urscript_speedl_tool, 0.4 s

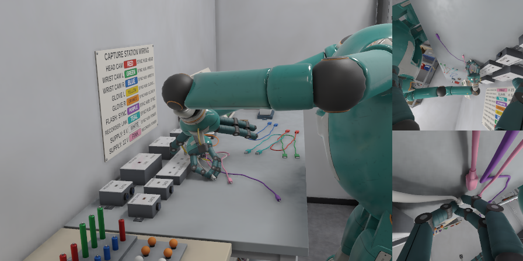R 30 458 1267, 29 66 -69, 95 -31 11, 0, tips 0 -6 143, 12 13 146, -12 -1 143. L 34 275 979, 30 67 68, -95 25 18, 126, tips 0 102 126, 12 -102 129, -12 -102 128. Base. Camera 1275, -1 24 97, 100 3 0

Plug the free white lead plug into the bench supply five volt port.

speedl(in_tool([-0.022, 0.014, -0.027, 0.02, 0.02, -0.04]), a=5) # right
rq_move(255) # right
set_thumb([0.000, -0.001, 0.003]) # right
set_index([0.000, -0.005, -0.003]) # right
set_middle([0.000, 0.000, 0.000]) # right
speedl(in_tool([0.000, 0.000, 0.000, 0.00, 0.00, 0.00]), a=5) # left
rq_move(0) # left
set_thumb([0.000, 0.000, 0.000]) # left
set_index([0.000, 0.000, 0.000]) # left
set_middle([0.000, 0.000, 0.000]) # left
set_base([0.000, 0.000, 0.000])
